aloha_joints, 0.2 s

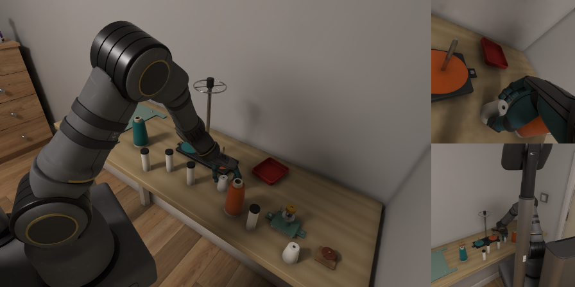R joints 14 30 33 121 97 -46 -55, 476 32 34, 0 0 -100, 72 -69 0, 37, tips 13 14 105, 18 63 106, 3 62 105. Torso joints 520. Camera 82 -357 569, 54 61 -58, 78 -63 6
[0.243, 0.522, 0.573, 2.108, 1.691, -0.802, -0.956, 0.45, 0.013, 0.014, 0.105, 0.018, 0.063, 0.106, 0.003, 0.062, 0.105, 0.520]

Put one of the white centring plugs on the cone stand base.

[0.239, 0.528, 0.570, 2.107, 1.685, -0.803, -0.949, 0.35, 0.013, 0.018, 0.105, 0.018, 0.057, 0.106, 0.003, 0.057, 0.105, 0.520]
